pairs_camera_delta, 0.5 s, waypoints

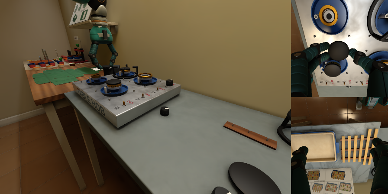R 399 105 -292, 0 90 44, -71 -31 63, 126, tips 0 -75 146, 12 74 147, -12 74 147. L -180 -145 516, -1 90 43, 75 -28 60, 38, tips 0 27 145, 12 -27 147, -12 -28 147. Base. Head 45 26. Camera 241, 0 -90 -44

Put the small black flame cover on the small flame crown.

R: position x=+0 y=-1 z=-1 rotation rx=-0.4 ry=+0.0 rz=+0.1 | L: position x=-61 y=+14 z=+38 rotation rx=+0.2 ry=-3.0 rz=-1.3 grip=-15 thumb thumb_x=+0 thumb_y=-9 thumb_z=-3 index index_x=+0 index_y=+6 index_z=-1 middle middle_x=+0 middle_y=+8 middle_z=-2 | base forward=+0 left=+0 turn_left=+0.0 | head pan=-0.1 tilt=+0.0
